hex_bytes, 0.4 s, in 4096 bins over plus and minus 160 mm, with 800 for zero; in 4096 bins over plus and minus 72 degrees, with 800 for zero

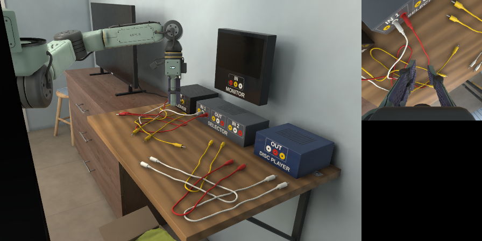R -18 345 1033, 2 99 -16, -6 -16 -98, 28. Base. Camera 458, 1 38 92, 100 -2 0

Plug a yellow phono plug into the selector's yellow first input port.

915C6C8CF88B7B799EC4B800800800
